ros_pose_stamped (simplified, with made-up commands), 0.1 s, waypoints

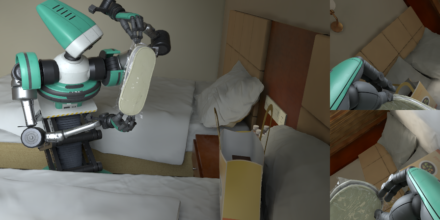R 534 124 336, 54 31 78, 84 -12 -53, 20, tips 15 29 124, 23 65 125, 6 65 125, -10 40 66, -22 39 60. L 528 148 637, 47 17 -87, -81 -30 -50, 0, tips 15 -43 125, 26 -51 126, 6 -49 125, -10 -43 56, -22 -42 51. Camera 1709 -419 819, -81 49 -34, 50 86 5
right_pose: {position: {x: 0.5337, y: 0.1237, z: 0.3361}, orientation: {x: -0.321, y: 0.083, z: -0.677, w: 0.658}}
right_gripper: {position: 0.0205}
right_thumb: {thumb_x: 0.0153, thumb_y: 0.0295, thumb_z: 0.1242}
right_index: {index_x: 0.0233, index_y: 0.0651, index_z: 0.1249}
right_middle: {middle_x: 0.0062, middle_y: 0.0648, middle_z: 0.1253}
right_ring: {ring_x: -0.0099, ring_y: 0.0400, ring_z: 0.0659}
right_little: {little_x: -0.0215, little_y: 0.0391, little_z: 0.0596}
left_pose: {position: {x: 0.5284, y: 0.1480, z: 0.6369}, orientation: {x: -0.792, y: 0.553, z: -0.148, w: 0.213}}
left_gripper: {position: 0.0000}
left_thumb: {thumb_x: 0.0154, thumb_y: -0.0429, thumb_z: 0.1251}
left_index: {index_x: 0.0256, index_y: -0.0508, index_z: 0.1259}
left_middle: {middle_x: 0.0064, middle_y: -0.0492, middle_z: 0.1250}
left_ring: {ring_x: -0.0099, ring_y: -0.0429, ring_z: 0.0559}
left_little: {little_x: -0.0218, little_y: -0.0417, little_z: 0.0507}

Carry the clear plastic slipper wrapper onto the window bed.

right_pose: {position: {x: 0.5316, y: 0.1202, z: 0.3358}, orientation: {x: -0.347, y: 0.110, z: -0.646, w: 0.670}}
right_gripper: {position: 0.0201}
right_thumb: {thumb_x: 0.0154, thumb_y: 0.0291, thumb_z: 0.1242}
right_middle: {middle_x: 0.0062, middle_y: 0.0648, middle_z: 0.1254}
right_ring: {ring_x: -0.0098, ring_y: 0.0401, ring_z: 0.0650}
right_little: {little_x: -0.0213, little_y: 0.0391, little_z: 0.0587}
left_pose: {position: {x: 0.5284, y: 0.1477, z: 0.6371}, orientation: {x: -0.793, y: 0.553, z: -0.148, w: 0.209}}
left_gripper: {position: 0.0001}
left_thumb: {thumb_x: 0.0193, thumb_y: -0.0800, thumb_z: 0.1053}
left_index: {index_x: 0.0184, index_y: -0.0327, index_z: 0.1168}
left_middle: {middle_x: 0.0044, middle_y: -0.0343, middle_z: 0.1159}
left_ring: {ring_x: -0.0102, ring_y: -0.0424, ring_z: 0.0561}
left_little: {little_x: -0.0213, little_y: -0.0415, little_z: 0.0510}
